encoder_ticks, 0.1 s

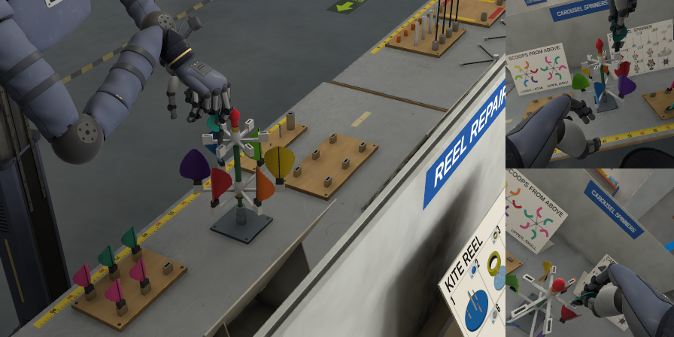R joints 35 8 -72 111 -6 -109 81, 428 32 329, 8 -1 -100, 97 -21 8, 0, tips 15 42 124, 24 51 125, 6 52 124, -10 42 56, -22 42 51. L joints -44 54 -14 124 17 -21 50, 258 218 209, -4 -42 -91, -100 9 0, 33, tips 15 -23 125, 23 -70 125, 6 -71 125, -10 -41 66, -22 -39 60. Torso joints 905. Base. Camera 983 -1290 1139, -29 78 -55, 95 31 -5
2449,2136,1224,3311,1984,804,2964,0,15,42,124,24,51,125,6,52,124,-10,42,56,-22,42,51,1546,2658,1893,3464,2240,1807,2613,33,15,-23,125,23,-70,125,6,-71,125,-10,-41,66,-22,-39,60,905,0,0,2048

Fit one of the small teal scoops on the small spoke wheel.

2442,2133,1222,3300,1974,802,2977,0,17,57,118,21,42,122,6,47,121,-11,42,56,-22,42,51,1546,2658,1893,3464,2240,1808,2613,33,15,-23,125,23,-70,125,6,-71,126,-10,-41,66,-21,-39,60,905,0,0,2048
